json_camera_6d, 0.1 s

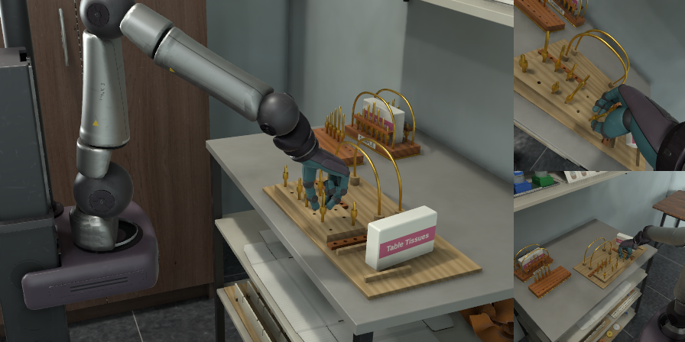R 129 62 1332, -1 91 40, 89 -18 42, 14, tips 15 33 125, 24 62 126, 6 60 126, -10 40 66, -22 39 60. Base. Camera 668, 0 -91 -41
{"arm": {"position": [0.129, 0.062, 1.332], "rotation": [-0.461, -0.362, 0.810, 0.887, -0.182, 0.423], "gripper": 0.014, "thumb": [0.015, 0.033, 0.125], "index": [0.024, 0.062, 0.126], "middle": [0.006, 0.060, 0.126], "ring": [-0.010, 0.040, 0.066], "little": [-0.022, 0.039, 0.060]}, "base": [0.000, 0.000, 0.000]}

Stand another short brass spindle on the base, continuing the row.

{"arm": {"position": [0.129, 0.070, 1.335], "rotation": [-0.460, -0.361, 0.811, 0.888, -0.183, 0.422], "gripper": 0.004, "thumb": [0.015, 0.038, 0.125], "index": [0.023, 0.055, 0.126], "middle": [0.006, 0.054, 0.126], "ring": [-0.010, 0.041, 0.065], "little": [-0.021, 0.039, 0.059]}, "base": [0.000, 0.000, 0.000]}
